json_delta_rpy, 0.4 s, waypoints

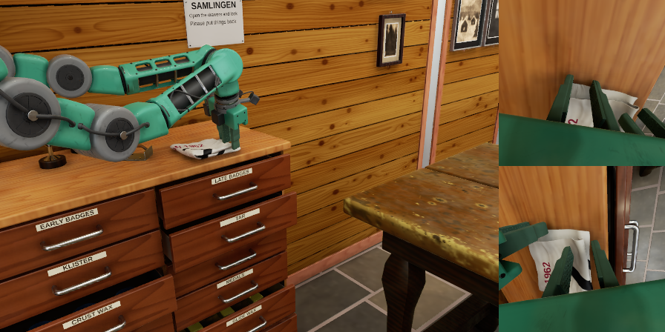R 641 -1 971, 22 27 -94, 4 -96 -26, 32. L 690 89 956, 14 -3 -99, -20 -98 0, 30. Base. Camera -17 -904 1309, 59 73 -34, 77 -64 -5

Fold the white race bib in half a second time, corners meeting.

{"right": {"position": {"x": 1.7, "y": 2.2, "z": -6.4}, "rotation": {"roll": 0.1, "pitch": -0.1, "yaw": 0.0}, "grip": 0.00}, "left": {"position": {"x": -0.3, "y": -0.2, "z": -5.5}}}
